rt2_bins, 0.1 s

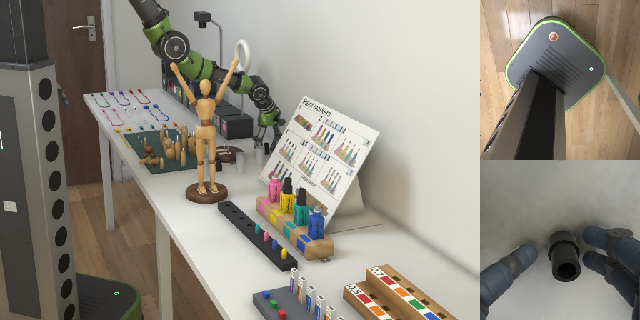R 465 -609 21, -5 3 -100, -85 52 6, 36, tips 0 -27 146, 12 26 146, -12 26 147. L 236 159 172, 0 0 -100, 57 -82 0, 126, tips 0 75 145, 12 -74 147, -12 -74 147. Base. Camera -1458 -1153 697, 89 30 -34, 32 -95 1

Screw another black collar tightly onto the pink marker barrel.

0 128 128 128 128 128 128 222 128 134 128 128 122 128 128 122 128 128 128 128 128 128 128 0 128 128 128 128 128 128 128 128 128 128 128 128
